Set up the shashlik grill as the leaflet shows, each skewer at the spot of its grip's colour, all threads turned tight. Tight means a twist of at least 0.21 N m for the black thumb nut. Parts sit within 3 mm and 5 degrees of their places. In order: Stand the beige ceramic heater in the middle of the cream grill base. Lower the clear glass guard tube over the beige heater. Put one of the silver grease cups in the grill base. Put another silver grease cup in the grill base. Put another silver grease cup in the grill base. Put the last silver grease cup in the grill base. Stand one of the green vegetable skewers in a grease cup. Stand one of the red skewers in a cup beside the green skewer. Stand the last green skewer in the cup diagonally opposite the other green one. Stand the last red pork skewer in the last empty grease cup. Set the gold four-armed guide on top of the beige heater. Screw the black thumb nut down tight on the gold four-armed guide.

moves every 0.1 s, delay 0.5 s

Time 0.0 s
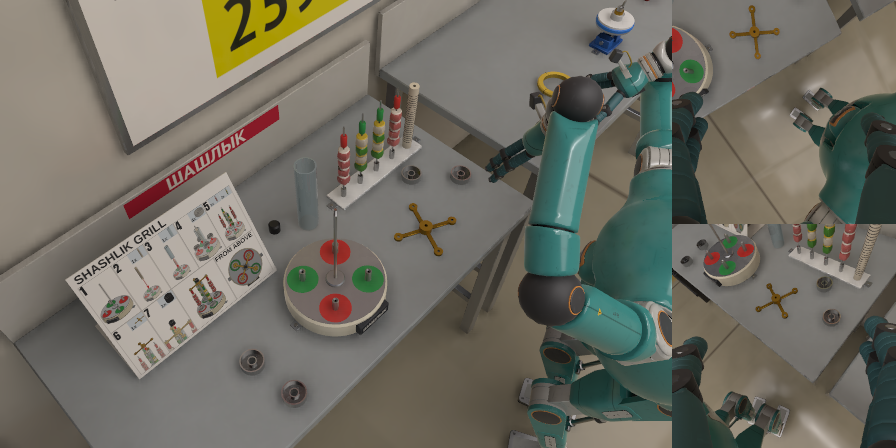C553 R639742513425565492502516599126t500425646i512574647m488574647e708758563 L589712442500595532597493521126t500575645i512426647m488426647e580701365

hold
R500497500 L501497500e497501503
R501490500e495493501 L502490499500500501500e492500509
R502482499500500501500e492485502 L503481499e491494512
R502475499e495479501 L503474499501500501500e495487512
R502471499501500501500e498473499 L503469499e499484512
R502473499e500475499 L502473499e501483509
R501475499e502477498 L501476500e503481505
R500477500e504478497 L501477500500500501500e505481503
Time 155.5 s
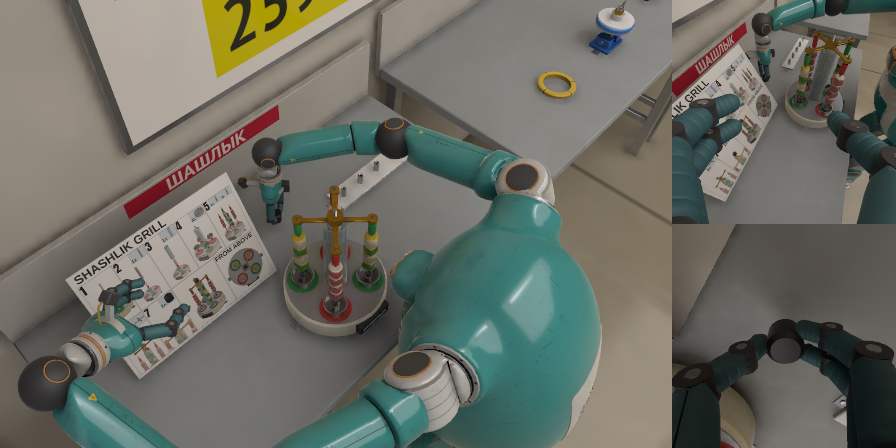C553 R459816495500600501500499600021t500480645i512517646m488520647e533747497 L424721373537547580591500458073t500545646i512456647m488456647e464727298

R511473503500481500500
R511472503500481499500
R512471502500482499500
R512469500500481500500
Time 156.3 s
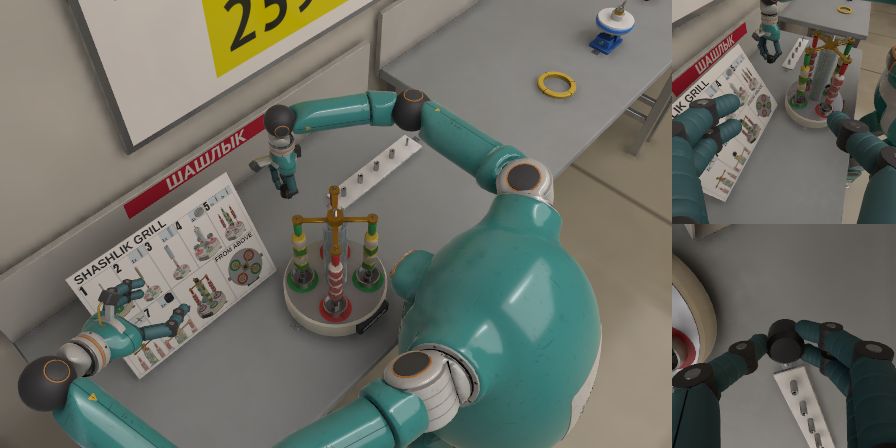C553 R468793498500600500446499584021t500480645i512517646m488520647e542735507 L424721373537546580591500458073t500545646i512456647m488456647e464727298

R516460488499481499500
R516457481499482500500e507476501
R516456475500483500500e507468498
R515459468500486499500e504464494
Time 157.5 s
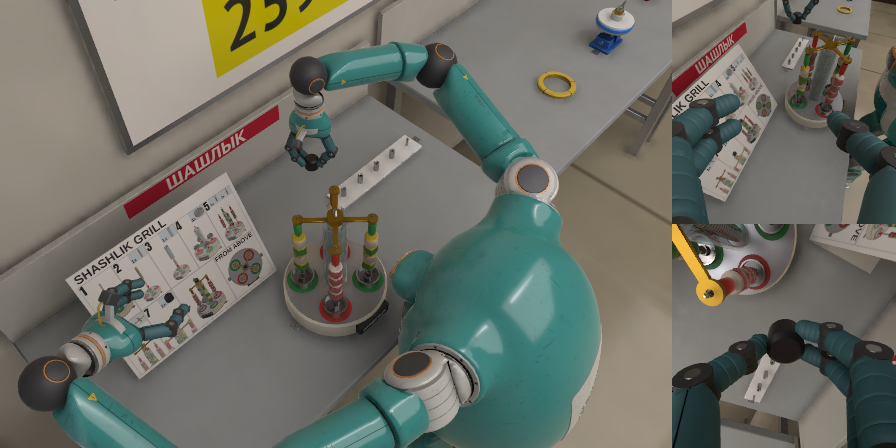C553 R486746473500600500404500528021t500480645i512517646m488520647e549704506 L424721373537547580591500458073t500545646i512456647m488456647e464727299

R516502481t500517493
R510502492
hold
Rm500484495
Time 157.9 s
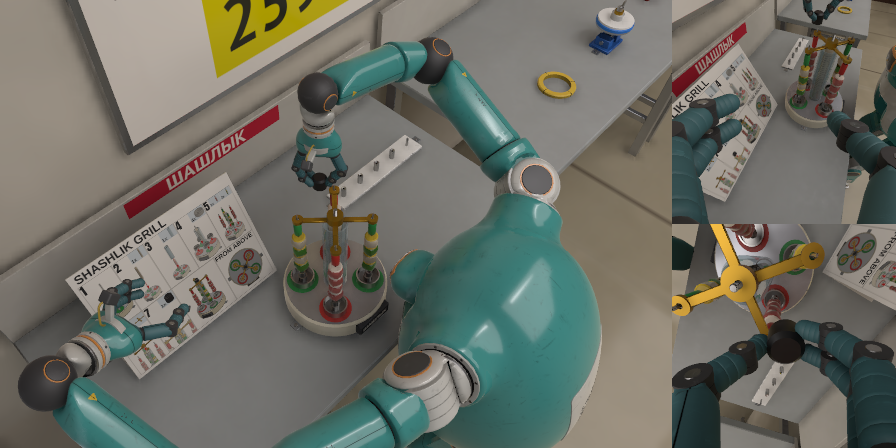C553 R491740452500600501403500525021t500480645i512517646m488520647e544699500 L424721373537547580591500458073t500545646i512456647m488456647e464727299

hold
hold
R500502500
R501504499
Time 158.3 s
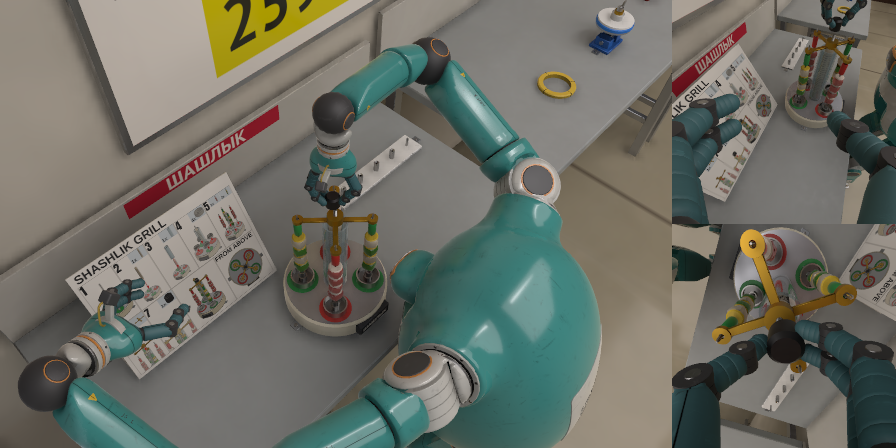C553 R497741444500600501403500525021t500480645i512517646m488520647e544698499 L424721373537547580591500458073t500545646i512456647m488456647e464727299

R501505499
R501505499
R501505499
R501504499
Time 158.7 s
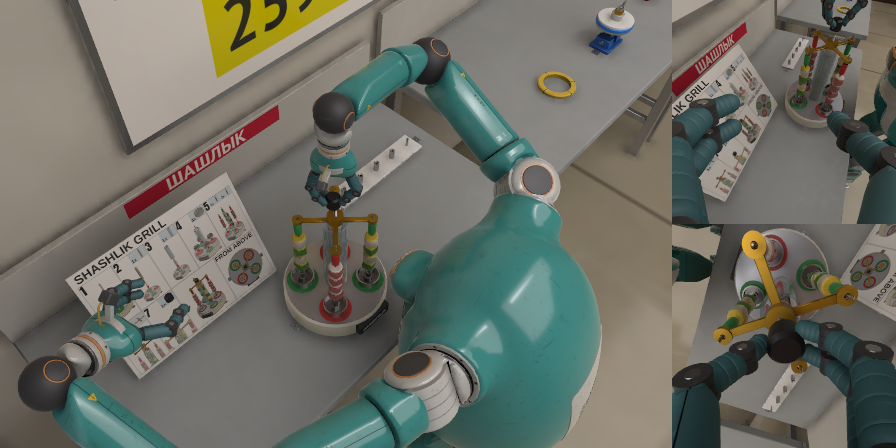C553 R497741444500600500403500525021t500480645i512517646m488520647e544698499 L424721373537547580591500458073t500545646i512456647m488456647e464727298

R501504500
R501505500
R500505500e502499501
R500505500
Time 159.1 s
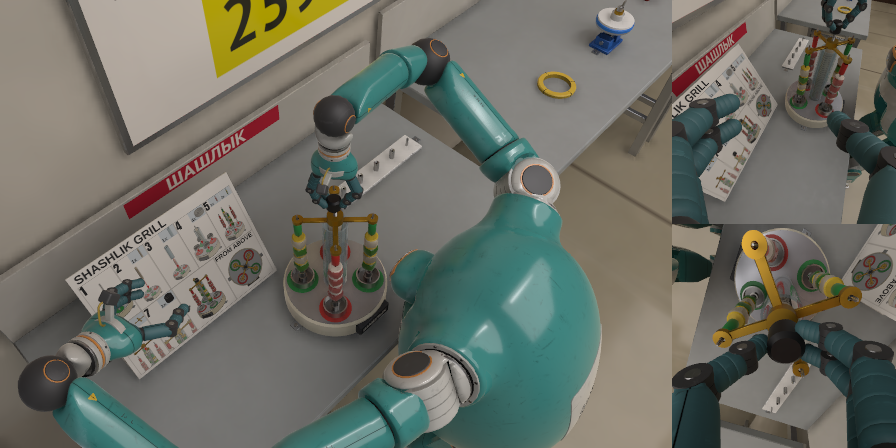C553 R497743444500600500403500525021t500480645i512517646m488520647e544699500 L424721373537547580591500458073t500545646i512456647m488456647e464727298

R500505500
R499505500
R499505500
R500505500 L500500500
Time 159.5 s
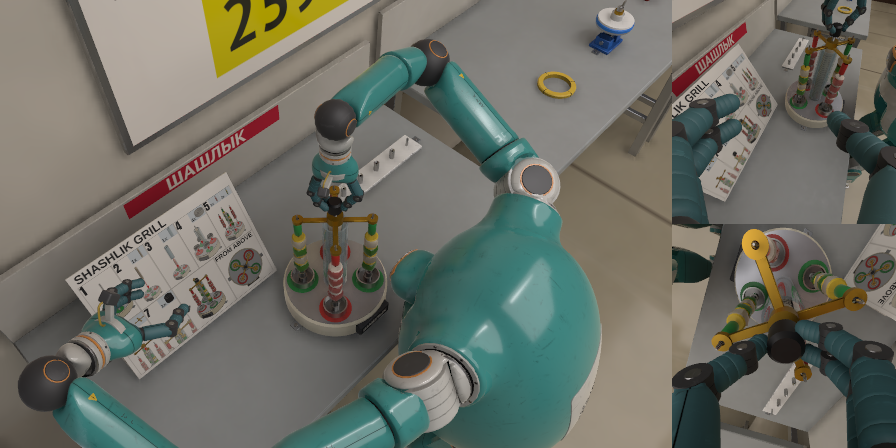C553 R498745444500600500403500525021t500480645i512517646m488520647e544699500 L424721373537547580591500458073t500545646i512456647m488456647e464727298

hold
hold
R499501500499511500500t500520492i500487495m500483493
R499501499499524500500m500482493
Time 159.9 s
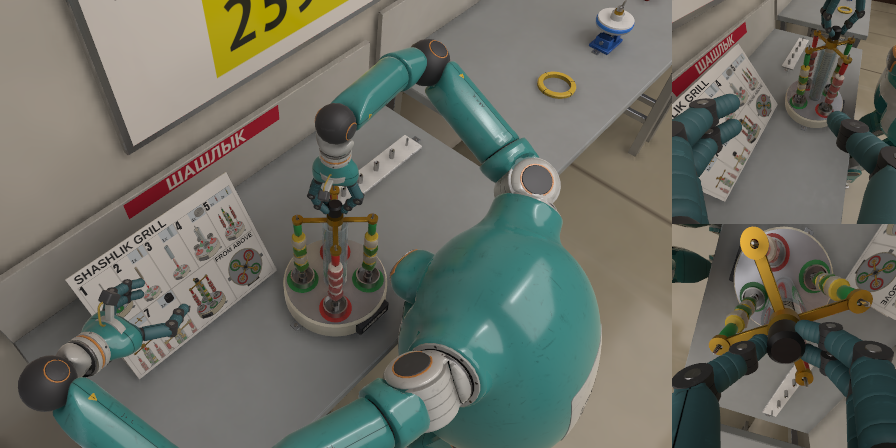C553 R498747444500600500403500525021t500480645i512517646m488520647e544700500 L424721373537547580591500458073t500545646i512456647m488456647e464727299

R499501499500538500500
R499501499500547500500e504488497
R499501499500552500500
R500501499499552500500
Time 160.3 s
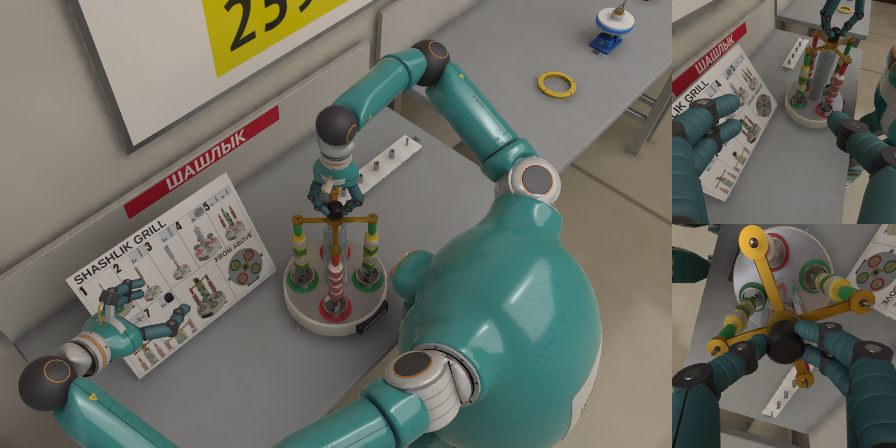C553 R498748444500600500404500527021t500480645i512516646m488520647e545700501 L424721373537547580591500458073t500545646i512456647m488456647e464727299

R500501499499552501500e506487496
R500501498500553501500
R500501498500553500500
R500501498499553500500
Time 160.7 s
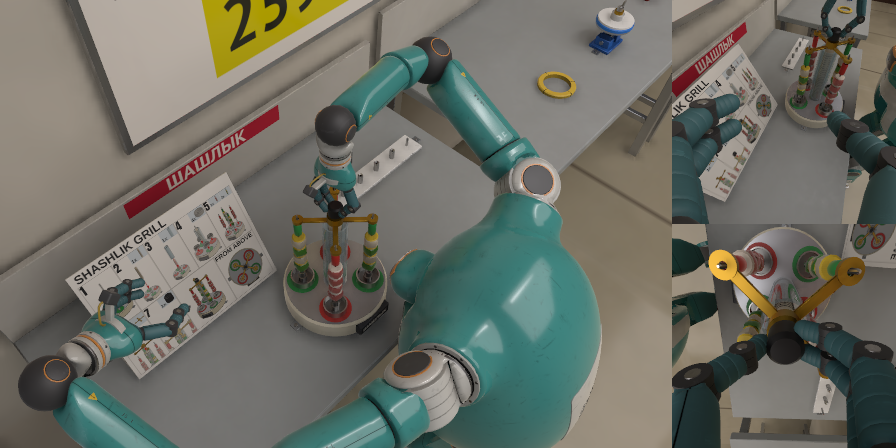C553 R498748444500600500434500575020t500480645i512516646m488520646e546696500 L424721373537547580591500458073t500545646i512456647m488456647e464727299

R500501498499552500500e505487495
R500501498499552500500
R500501498500552501500
R500501497500553501500e506485492
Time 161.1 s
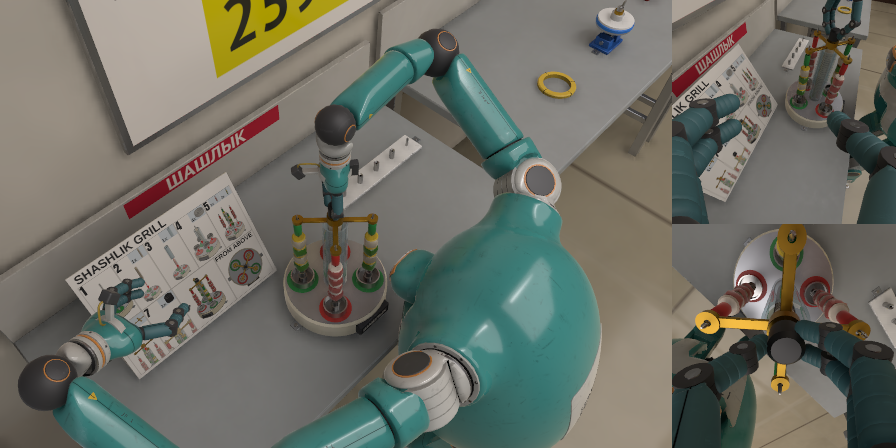C553 R497748444500600500505500600020t500481645i512517646m488520646e548691498 L424721373537547580591500458073t500545646i512456647m488456647e464727299

R500502497499552501500
R500502497499553500500
R500501497499552500500
R500501496500553501500e505485489
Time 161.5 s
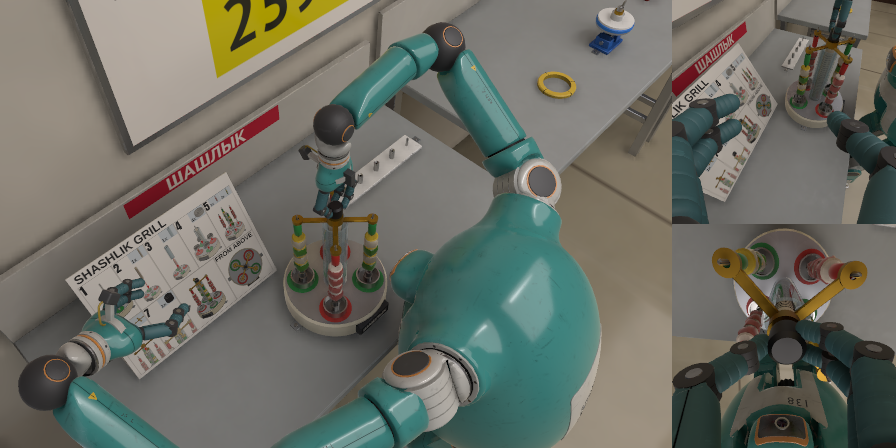C553 R497748444500600500573500568020t500481645i512517646m488520646e550686496 L424721373537547580591500458073t500545646i512456647m488456647e464727299

R500502496500553501500e506483488
R499502496500553501500e504485488
R499501496499553501500e504487489
R498501496500553501500e505485487 Le501498499
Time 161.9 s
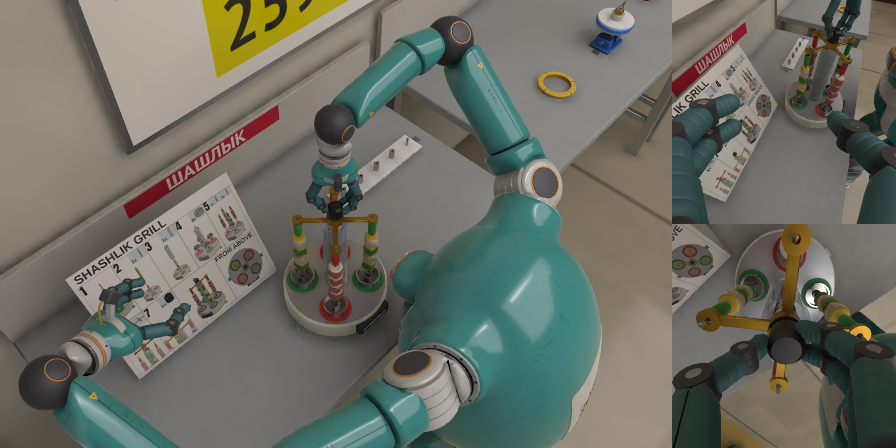C553 R497748445501600500600499498020t500481645i512517646m488520646e553681493 L424721373537547580591500458073t500545646i512456647m488456647e464727299

R498502497500553501500e504485484
R498502497499553501500
R498501497500553501500
R498501497500553500500
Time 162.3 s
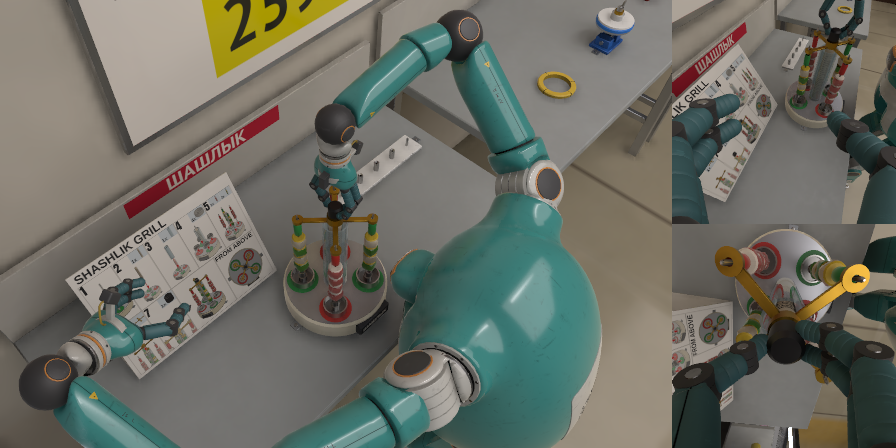C553 R498748445500600500571500429020t500481645i512517646m488520646e556674489 L425721373537547580591500458073t500545646i512456647m488456647e464727299

R498502498500552500500
R498502498500549501500
R498501499500531501500
hold
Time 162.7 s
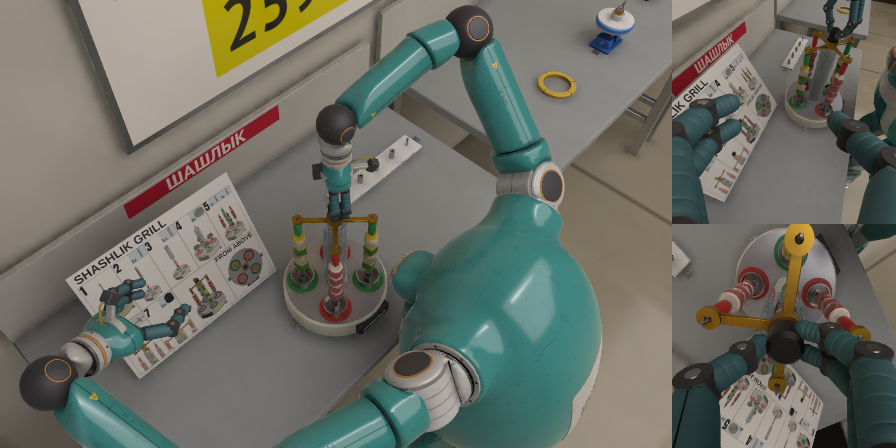C553 R498748445500600500501500400020t500480645i512516646m488519646e558668483 L425721373537547580591500458073t500545646i512456647m488456647e464727298

R498501499500503500500
R498501499500501500500
hold
R499500500
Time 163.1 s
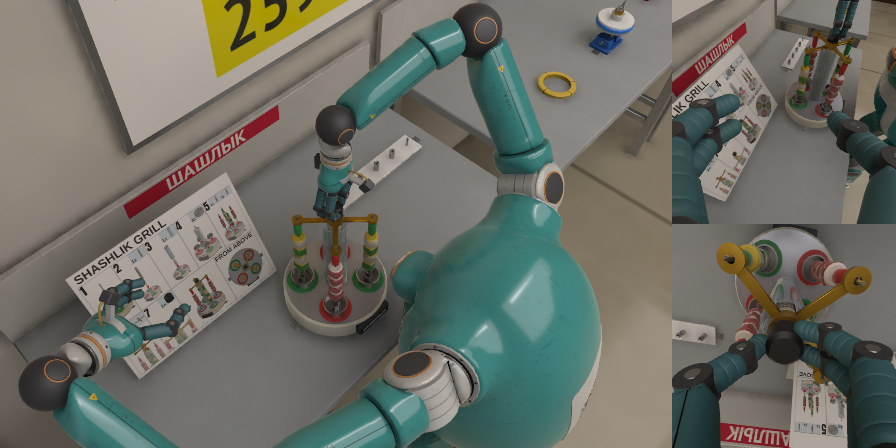C553 R498748444500600500436500423020t500480645i512516646m488519646e560664477 L424721373537547580591500458073t500545646i512456647m488456647e464727298

hold
hold
hold
R500500500
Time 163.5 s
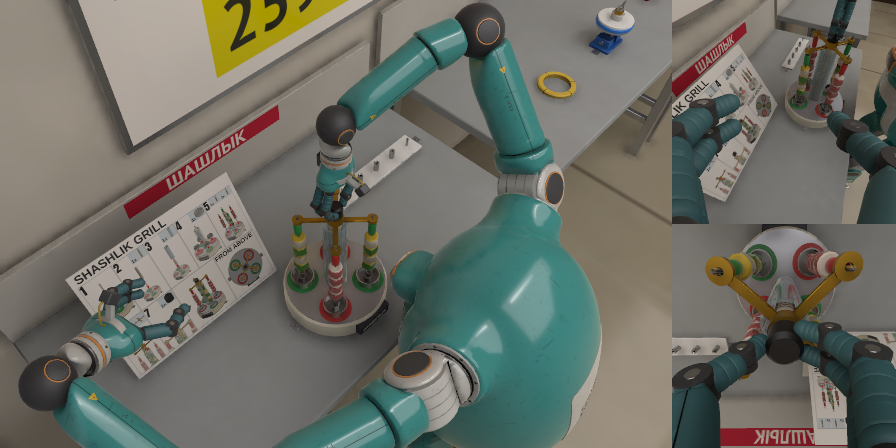C553 R498748444500600500432500427020t500480645i512516646m488519646e560663476 L424721373537547580591500458073t500545646i512456647m488456647e464727298

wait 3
Ri500489496m500484494 L501501501t500499500m500501500
R499501500500498500500t500510497i500495499m500492498 L506505508499499500500t500491500i500509500m500509500
R498502499500497500500t500499500i500501500m500500501 L513510516499498500500t500488500i500512500m500512500
R498502499500495500500t500498500i500501500m500502500 L521515524498497501500t500488500i500512500m500512500
R498502500500493500500t500498500i500503500m500503500 L526519530498496501500t500499500i500501500m500501500
R499501500500490500500t500498500i500504500m500504500 L528521533498496501500t500495499i500504499m500504499
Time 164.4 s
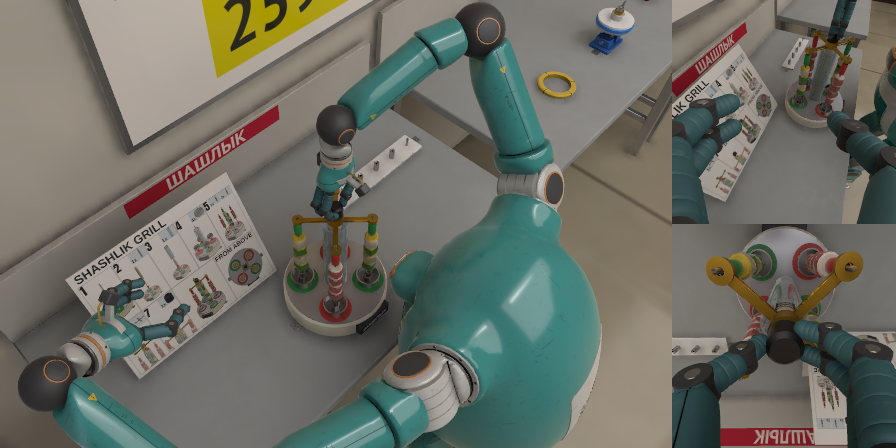C553 R498748444500600500432500427020t500480645i512516646m488519646e560663477 L424721373537547580591500458072t500545646i512456647m488456647e464727298

R499501500500487500500t500497499i500506500m500504500 L529522534498496501500t500496500i500504500m500504500
R499500501500479500500t500497499i500506500m500503500 L529521534498497501500t500495500i500505500e503500496
R499500500500469499500m500502500 L530522534498497501500t500499500i500501500m500500501
R499500500500459499500 L530522534498497500500t500495499i500504499m500504499
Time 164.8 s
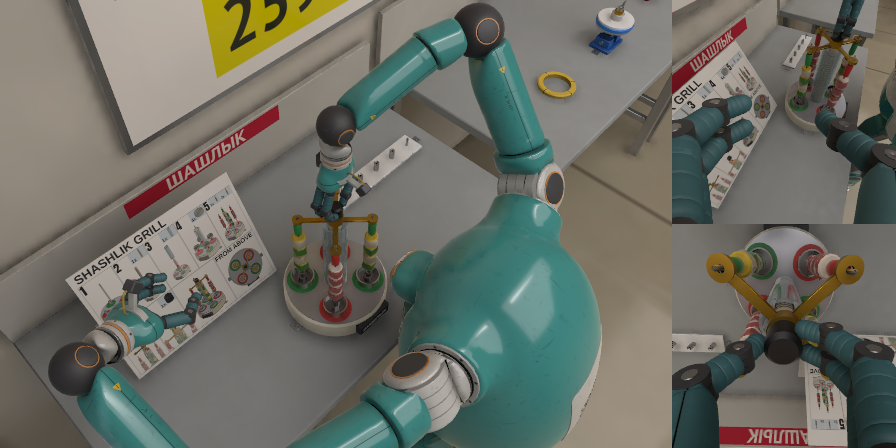C553 R498748444500600500438500422026t500476646i512518646m488521646e560664477 L433727383533549581593500462050t500534646i512467647m488467647e467728293

R500500500500452500500t500501500m500501500 L530523533498497500500t500499500i500502500m500502500
R500500501500448500500t500501500 L531523533498497501500t500496499i500503499m500503499
R500500500500448499500 L530522533499497501500t500501500i500500501m500501500
R499501500500447499500e494512510 L530523534499498500500
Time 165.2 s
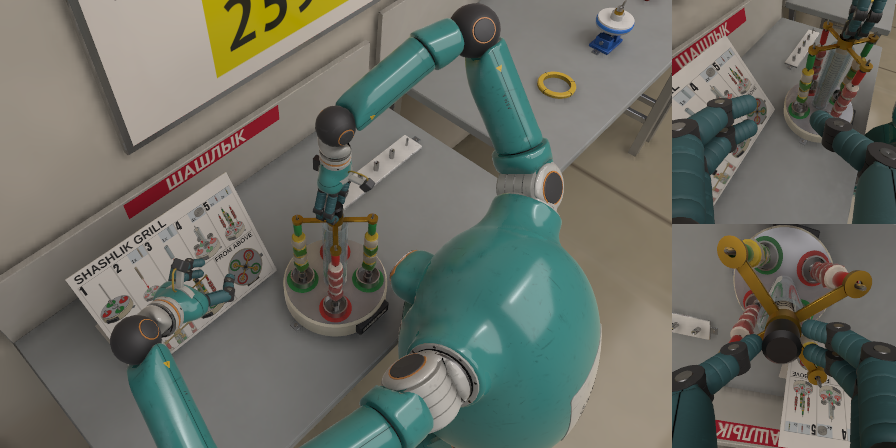C553 R497748444500600500465500406034t500473645i512524646m488524647e558667481 L445737398528553580594500467043t500530646i512470647m488470647e468729292

R499501500500447500500 L529523533499498500500
R499500499500447500500 L528523532498498500500e486504525
R500499500500448499500 L525519530i500500499
R500500500500447499500 L519515523499499501500
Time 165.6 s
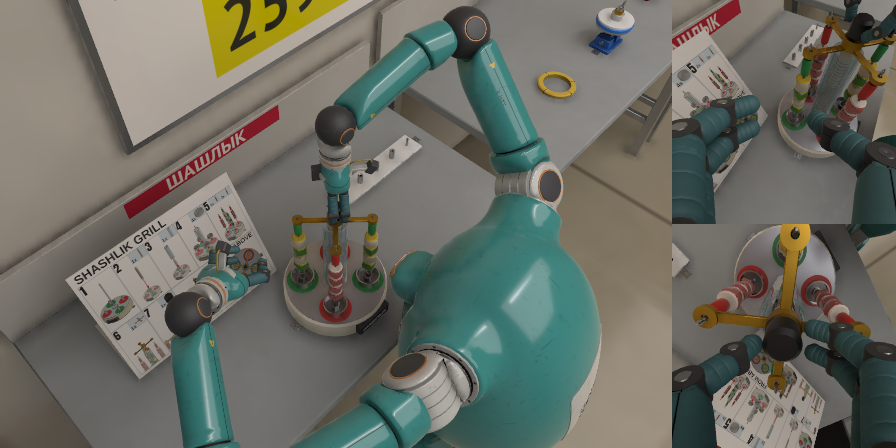C553 R498748444500600500537500407034t500473645i512525646m488525647e556673487 L458747412524555580596500471038t500527645i512472646m488472646e465731296

R500501499500447500500 L512512515
R500500499500448500500 L505505507500499500500
R500500499500447499500e495511506 L502502502
R500501499500447499500
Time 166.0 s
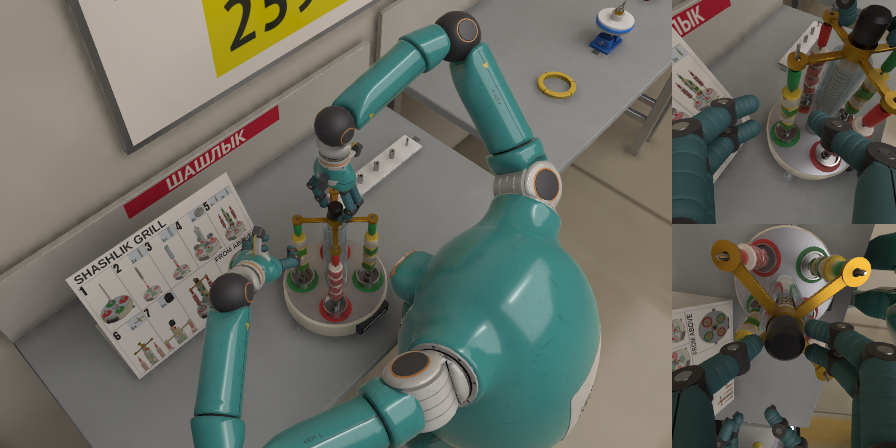C553 R497748444500600500592500460034t500473645i512525646m488525647e554678491 L470756426522557579596500474040t500529645i512472647m488472646e459734306

R500500499500448500500
R500501500500448500500
R500500500500447500500
R501500500500447500500e496510504
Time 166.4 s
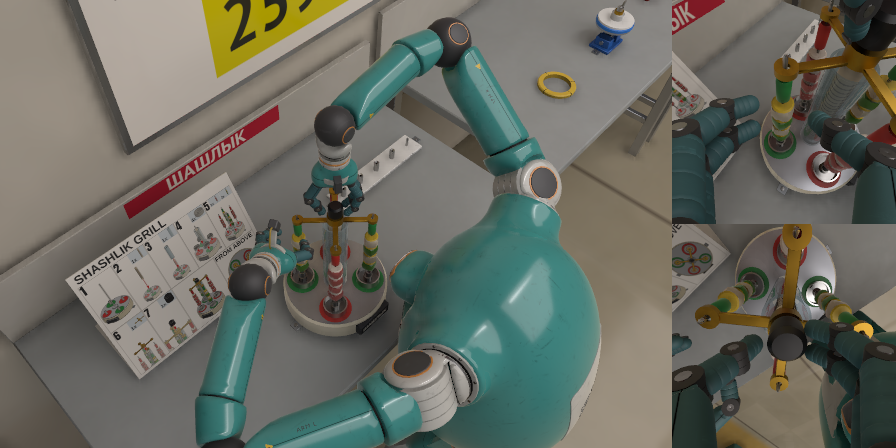C553 R497748444501600500593500537034t500474645i512525646m488525647e551684495 L473759430521557579597500475040t500529645i512472646m488472646e457735310

R501500500500448500500
R501500500500447499500
R500500500501447499500
R500500500500447500500e495511503
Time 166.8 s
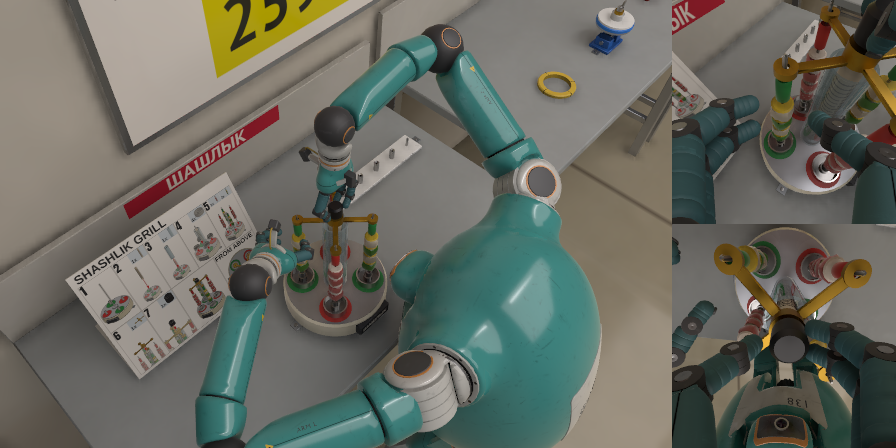C553 R497748444500600500540500592034t500474645i512525646m488525647e548691498 L473759430521557579597500475040t500529645i512472646m488472646e457736310

R500500500500448500500
R500500501500448500500
R500500500500447500500
R500501500500448499500e496510501
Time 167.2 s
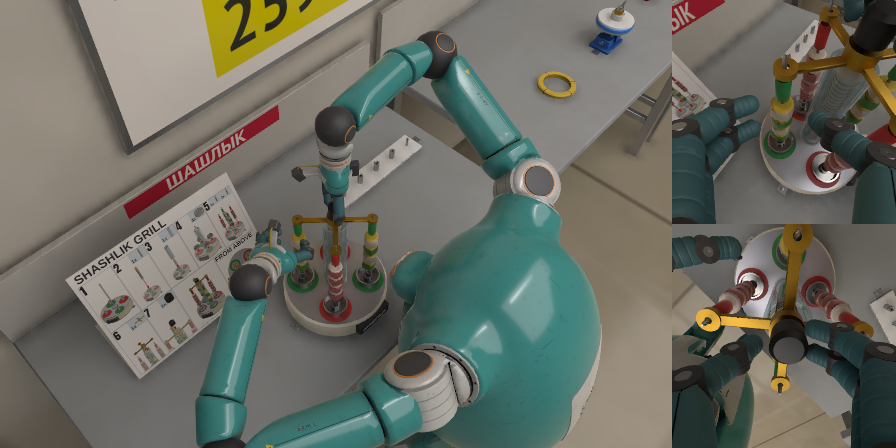C553 R498748444500600500464500593034t500474645i512525646m488525647e546696500 L473759430521557579597500475040t500529645i512472646m488472646e457736310

R500500501501448499500
R500500501501447500500
R500502500500451500500
R500500500500469500500
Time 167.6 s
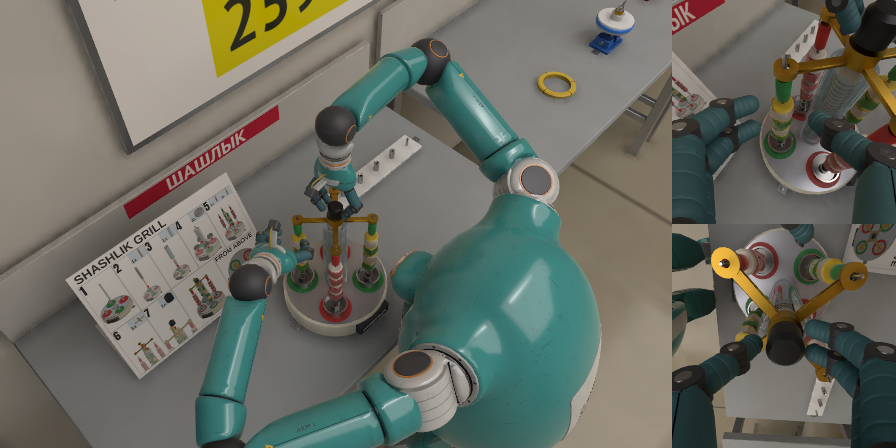C553 R498748444500600499409500541034t500474645i512525646m488525647e544701501 L473759430521557579597500475040t500529645i512472646m488472646e457736310

R500499500500488500500
hold
hold
R501501501500502500500t500503500i500497500m500496500
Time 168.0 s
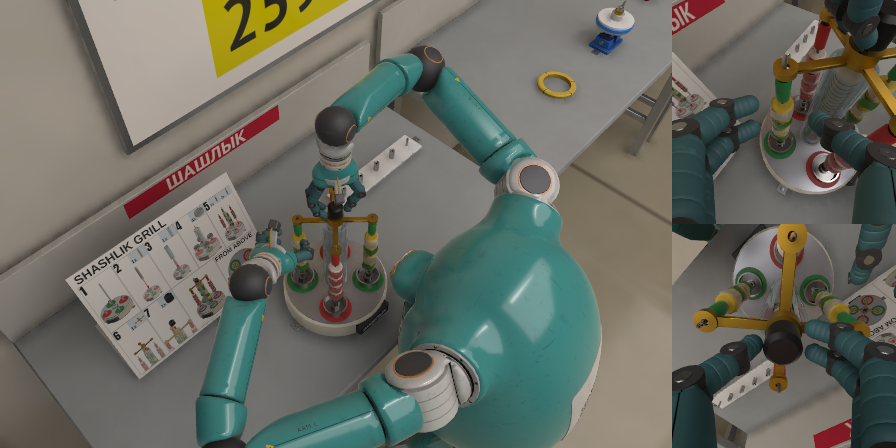C553 R498748444500600500406500467034t500474645i512525646m488525647e542706501 L473759430521557579597500475040t500529645i512472646m488472646e457735310

R503500501500504500500t500504500i500496500m500495500
R503500501500506500500t500504500m500495500
R501500500500508500500t500504500i500496500m500495500
R500500500500512500500t500504501i500496501m500499500e502494500
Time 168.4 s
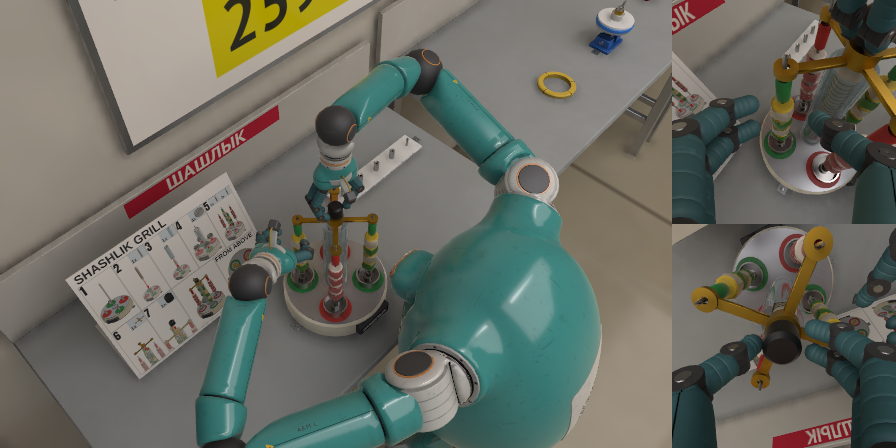C553 R498748444500600500410500457034t500474645i512525646m488525647e542707502 L473759430521557579597500475040t500529645i512472646m488472646e457735310

R500500500500516500500t500499501
R500500500500523500500t500503499i500499500m500496499
R500500500500531500500t500511496i500493497m500490497
R500500500500542500500t500518493i500488495m500484495
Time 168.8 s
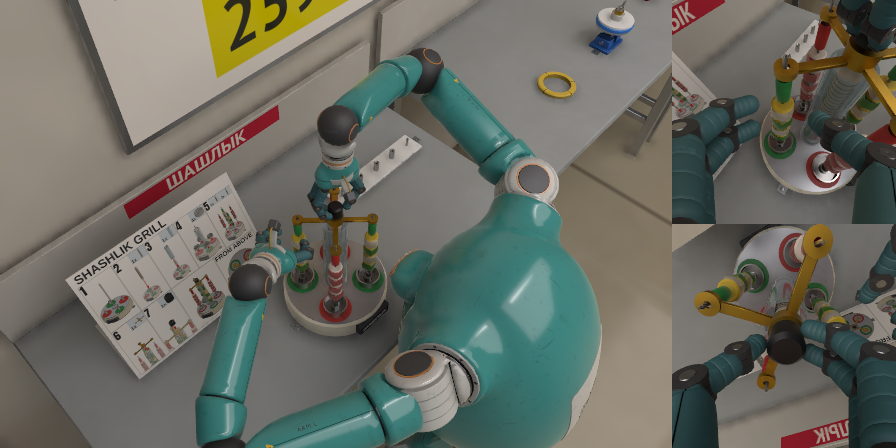C553 R498748444500600500406500466026t500478645i512521646m488521647e543706502 L473759430521557579597500475040t500529645i512472646m488472646e457735310

R500500500500551500500t500519492i500486495m500482494e506487498
R500500500500554500500t500519492i500486495m500481493
R501500500500555501500
R501499500499556501500e507486498
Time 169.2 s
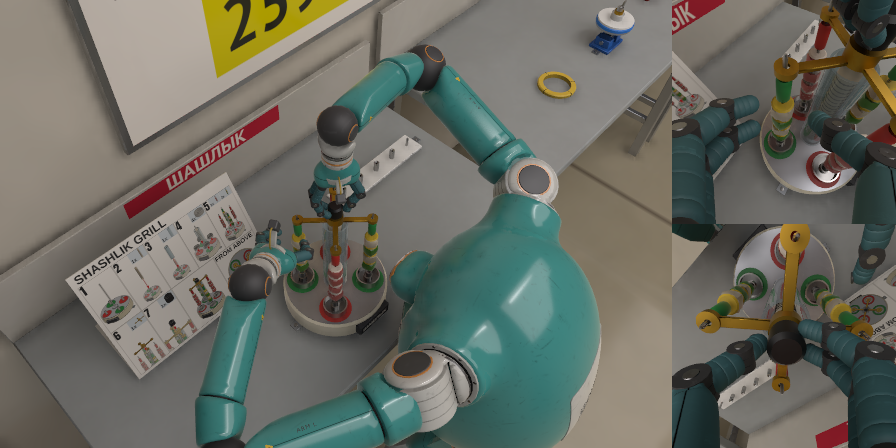C553 R498748444500600500400500497023t500480645i512519646m488521647e543704502 L473759430521557579597500475040t500529645i512472646m488472646e457736310

R501499501499556500500
R502499500500555500500
R502499500500556500500e506487496
R502500500500556500500
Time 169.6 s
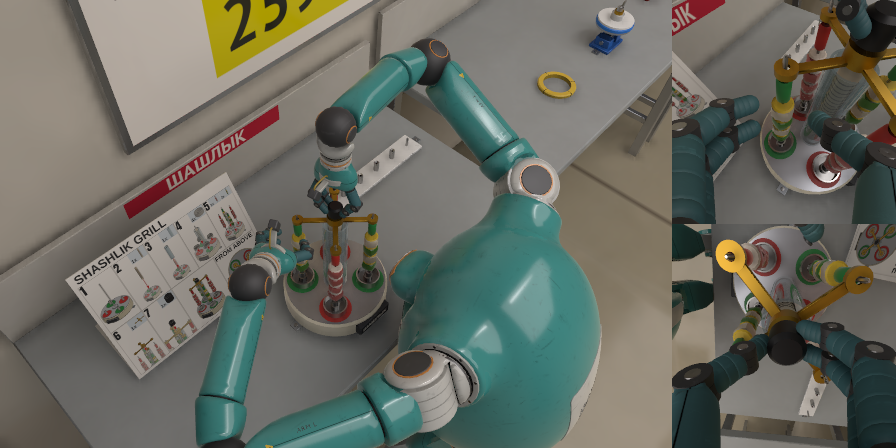C553 R498749444500600500426500568021t500481645i512518646m488521647e545699501 L473759430521557579597500475040t500529645i512472646m488472646e457735310

R502500500500555500500e507485495
R503500500500555500500
R503499499500556501500
R503500499500556501500e507485494
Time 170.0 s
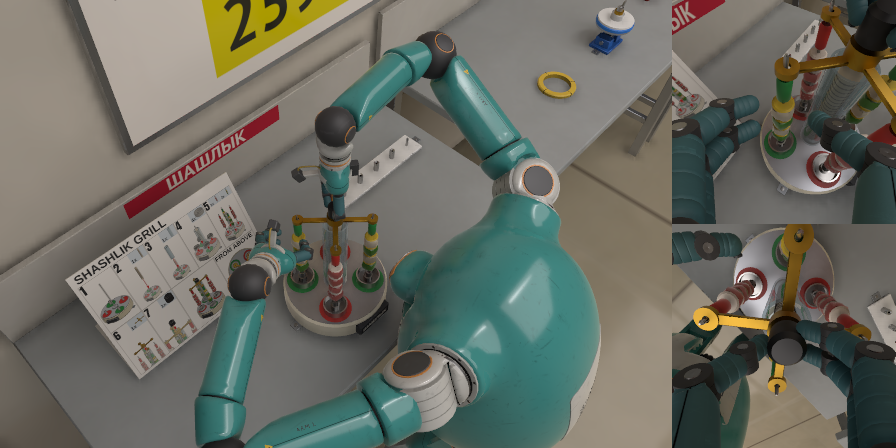C553 R497749444500600500501500600021t500481645i512518646m488520647e548693499 L473759430521557579597500475040t500529645i512472646m488472646e457735310

R503500499499555500500
R503499498499556500500
R502499498500555500500e507484491
R502500498500555500500
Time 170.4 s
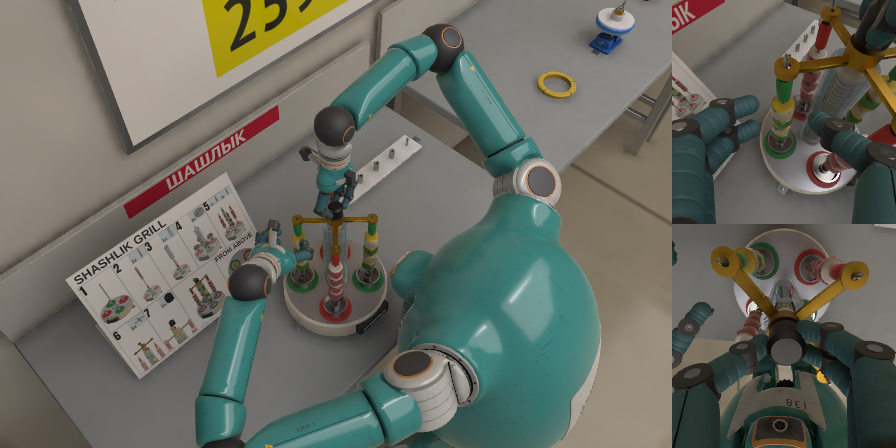C553 R497749444500600500573500568021t500481645i512517646m488520647e550687497 L473760430521557579597500475040t500529645i512472646m488472646e457735310

R502500498500556500500
R502500498500555501500
R501500498500555501500e507484488
R501500498500555500500
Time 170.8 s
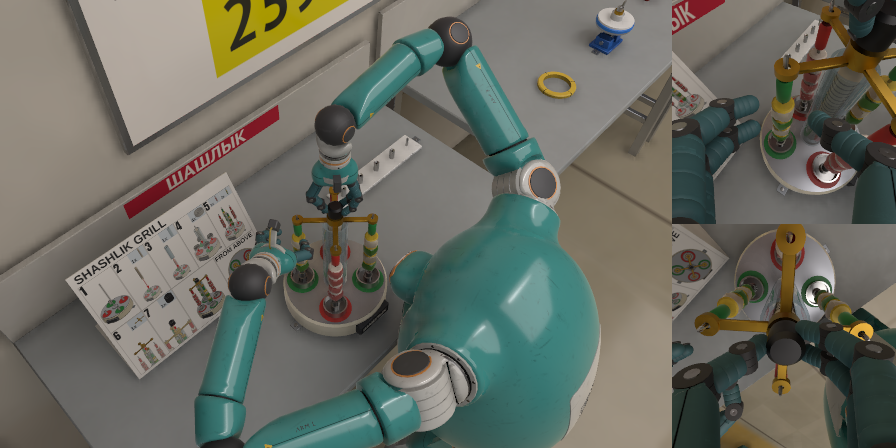C553 R498749445500600500598500482021t500480645i512517646m488520646e553681494 L473759431521557579597500475040t500529645i512472646m488472646e457736310

R501500498500555500500
R501500498499556501500t500518493i500490497m500484495e506485485
R501500498500556501500t500520492i500489496m500483494
R501500499500555500500
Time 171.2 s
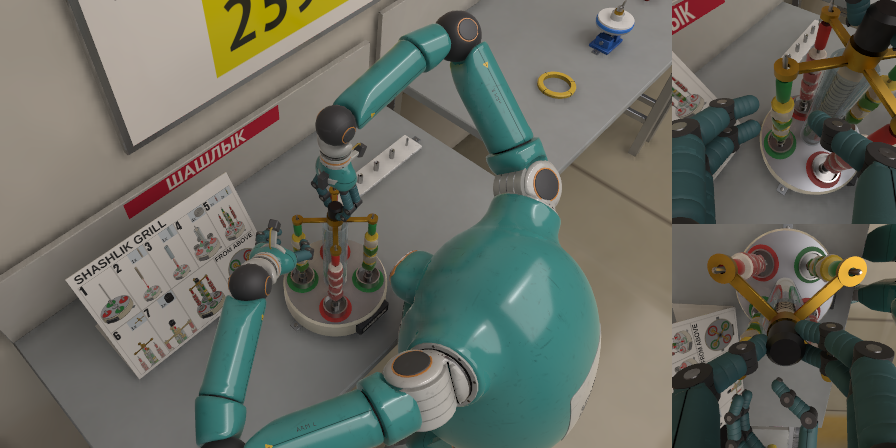C553 R498749445500600500562500422021t500480645i512517646m488520646e555675490 L473759431521557579597500475040t500529645i512472646m488472646e457736310

R500500499500552500500m500482494
R500500499500533500500t500517493i500490496m500484494
R500500500500512500500t500513495i500493498m500487496
R500500500
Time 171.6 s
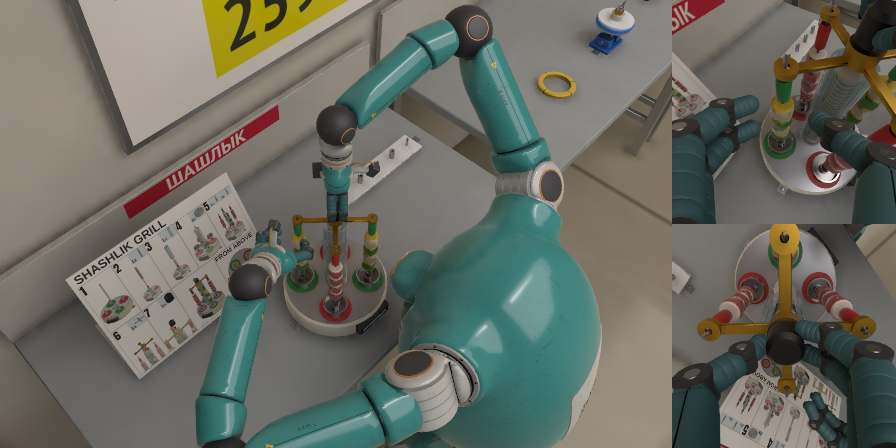C553 R498749445500600500485500401021t500480645i512517646m488520646e558669484 L473760430521557579597500475040t500529645i512472646m488472646e457736310

hold
Rt500510496i500494498m500490497 L500500501t500497500i500503500m500503500
R500500500500498500500t500504499i500498499m500496499 L502503506t500496500i500504500m500504500
R500500500500497500500t500499500i500501500m500501500 L503507511i500504500
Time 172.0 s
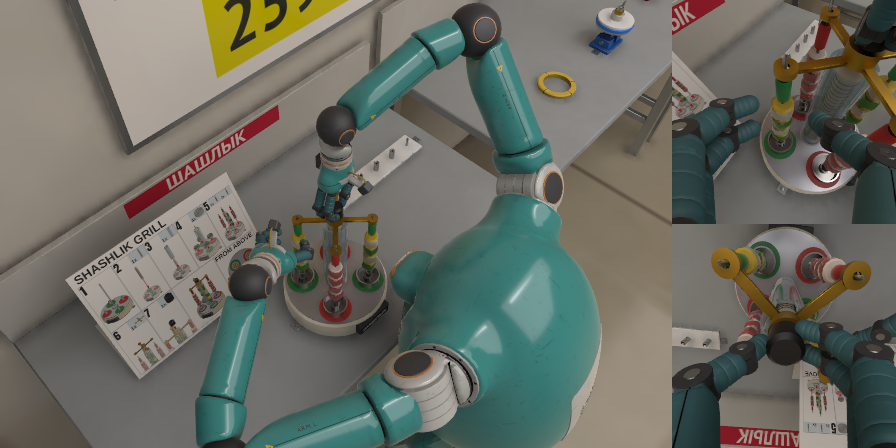C553 R498749444500600500440500420021t500480645i512517646m488520646e559665479 L473759430521557579597500475040t500529645i512472646m488472646e457736310

R500500500500495500500t500498500i500502500m500502500 L503509514t500499500i500501500m500501500
R500500500500493500500t500497500i500503500m500503500 L504510515t500496499i500503499m500503499
R500500500500490500500t500496500i500504500m500504500 L504510515t500499500i500501500m500501500
R500500500500487500500t500496500i500505500 L504509514t500496499i500503499m500503499
R500500500500479500500 L503508513t500501501i500501501m500500501
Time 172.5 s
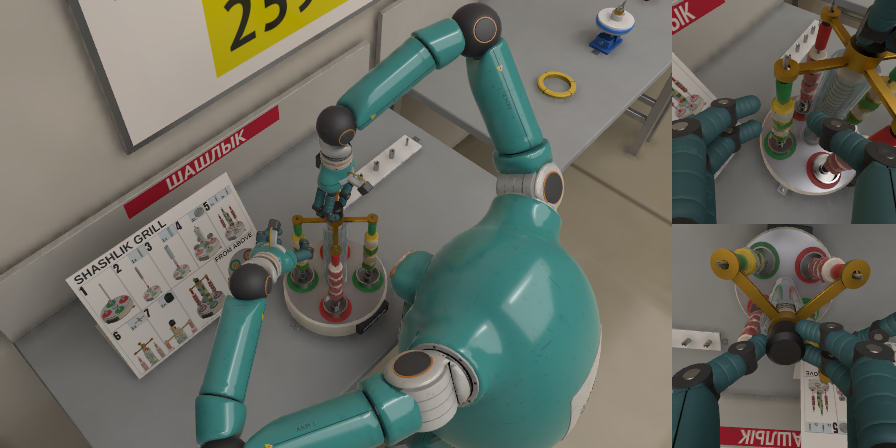C553 R498749444500600500441500419022t500479645i512518646m488520647e559666480 L473760432521557579597500475034t500526645i512474646m488475646e456737313

R500500500500470500500i500503500 L503507511t500498500i500501500m500501500
R499500500500459500500e496509510 L502504506t500502501i500500501m500499501
R499500500500451500500 L501501502
R499500500500448500500
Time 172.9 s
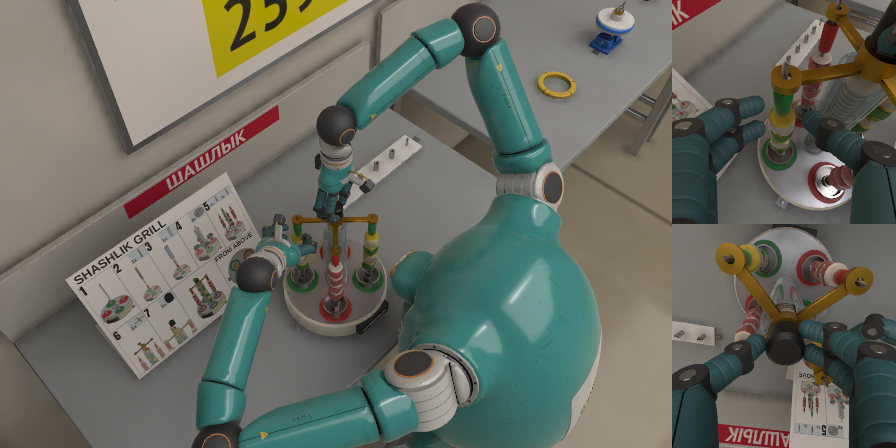C553 R498749444500600500451500413030t500475645i512521646m488524647e559667481 L475765438521557579597500475030t500523645i512476646m488477646e454740319

R500500500501447499500
R499500500501448500500
R499500500500448500500e495512510
R500500500500447499500
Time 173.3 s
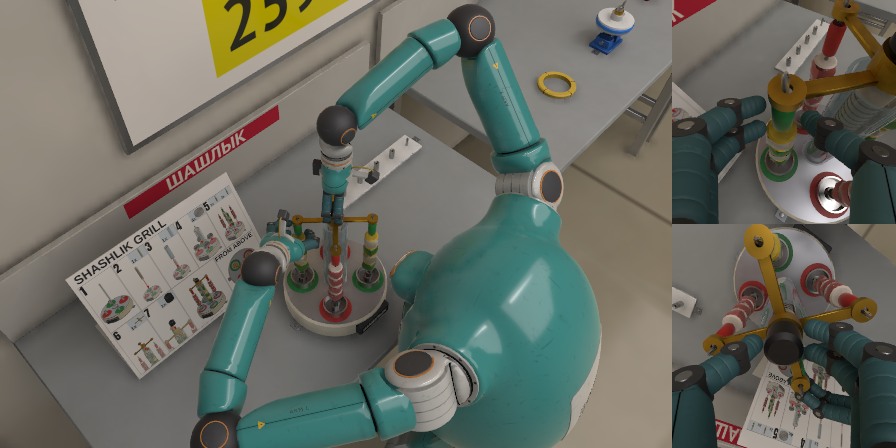C553 R498749444500600500500500400034t500473645i512525646m488525647e557671486 L476767442521557579597500475029t500523645i512477646m488477646e454742323

R500500499500447499500
R500500499500448500500
R500500499500448500500e495513508
R500500500500447499500
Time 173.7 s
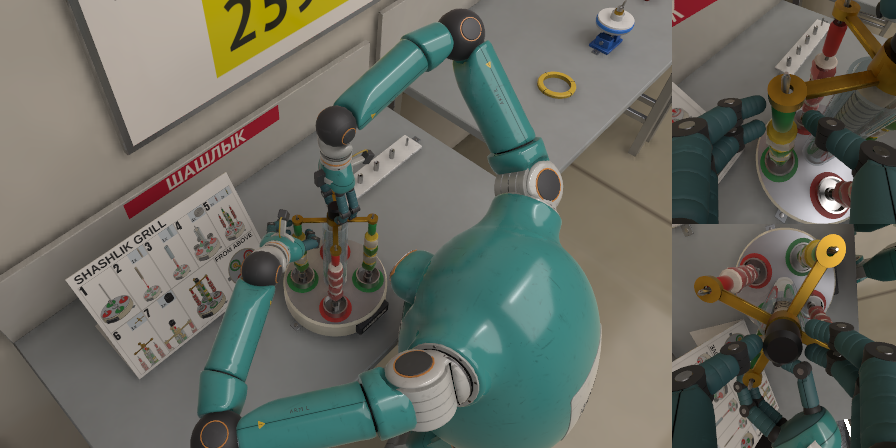C553 R498749444500600500570500428035t500473645i512525646m488525647e555677491 L476767442521557579597500475030t500524645i512477647m488477647e454742323

R500500499500448499500e495510505
R500501500500447500500
R500500499500447500500
R501499500500447500500
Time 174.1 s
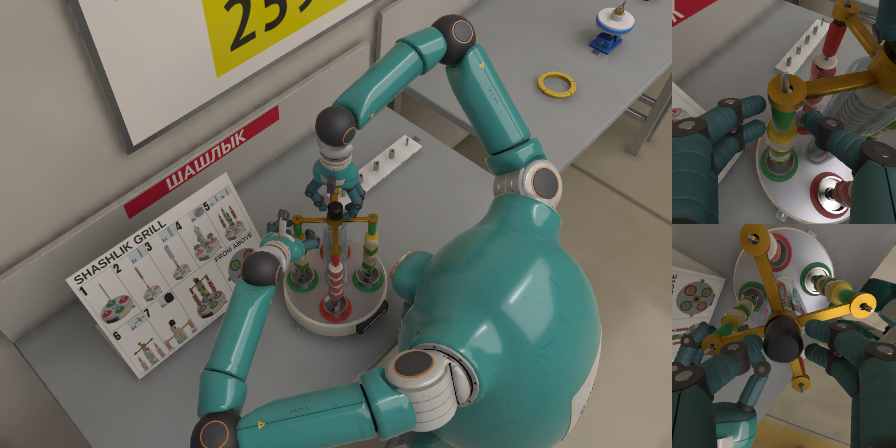C553 R498749444500600500600500499035t500473645i512525646m488525647e552683495 L476767442521557579597500475030t500524645i512477647m488477647e454742322

R501500500500447499500e495511504
R500501500500447500500
R500500499500447500500
R501501500500447499500
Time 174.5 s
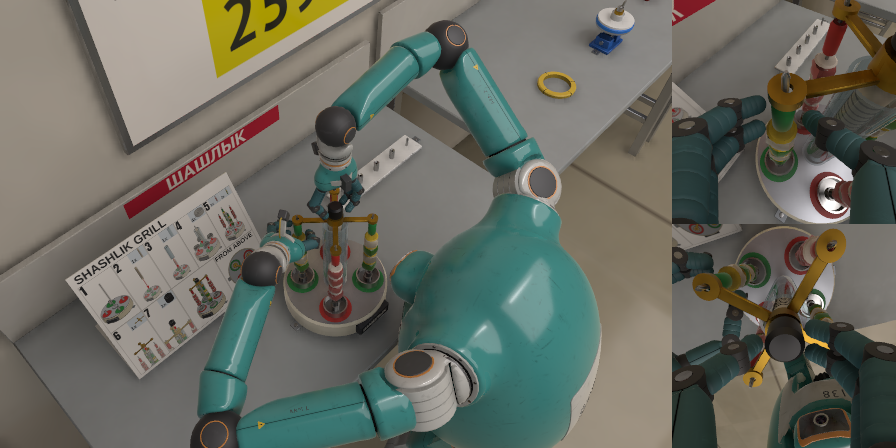C553 R498749444500600500572500569035t500473645i512525646m488525647e550688498 L476767442521557579597500475030t500524645i512477647m488477647e453742323

R500500500501448500500e495511503
R500500500500448500500
R501499500500447500500
R500500501500447499500e496510502
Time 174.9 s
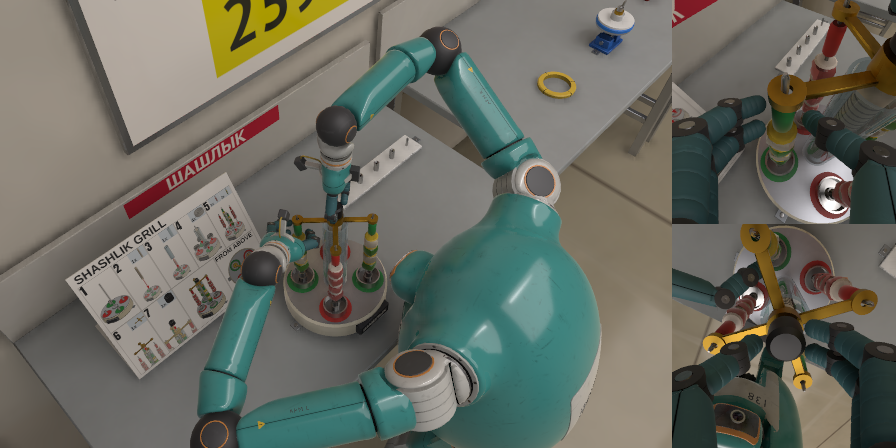C553 R498749444500600500492500600035t500473645i512525646m488525647e548694500 L476767442521557579597500475030t500524645i512477647m488477647e453742323

R500500501501447499500
R500500500500447500500
R500501500500447500500
R500500501500447500500
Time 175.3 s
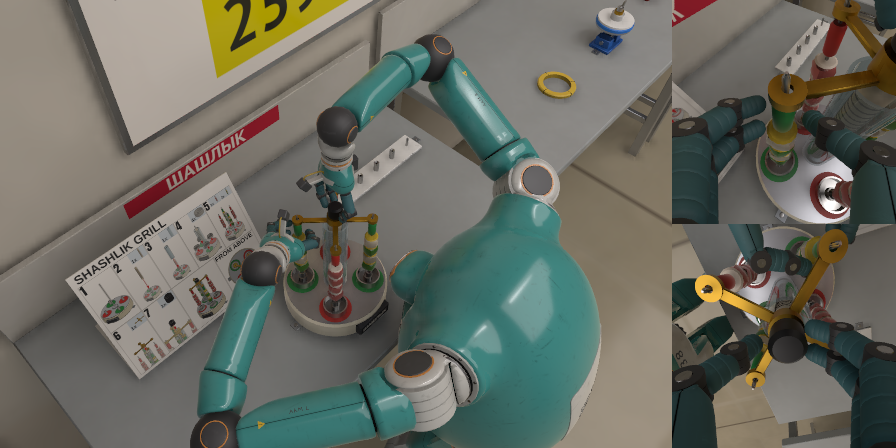C553 R498749444500600500431500573035t500473645i512525646m488525647e545699501 L476767442521557579597500475030t500524645i512477647m488477647e453742323

R500500501501451500500e496509500
R500500500500469499500
hold
R500501500500498500500
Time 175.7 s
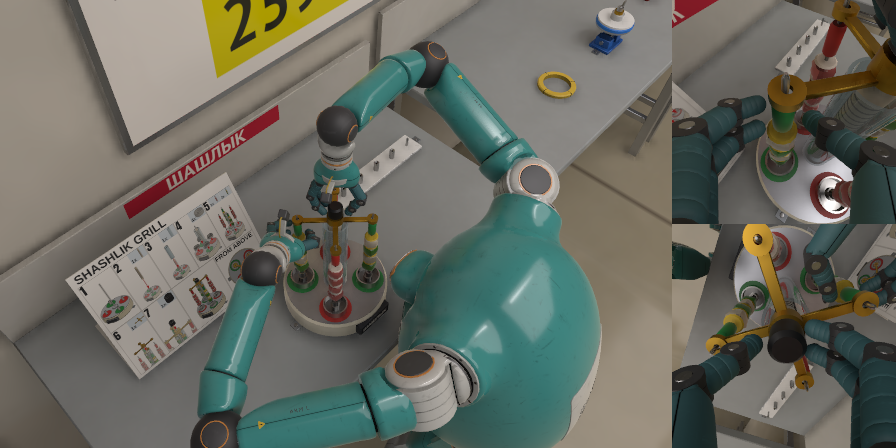C553 R498749444500600499400500503035t500473645i512525646m488525647e543705502 L476767442521557579597500475030t500524645i512477647m488477647e454742322

hold
hold
R500500501500502500500t500504500i500496500m500495500
R500500501500504500500t500505500m500494500
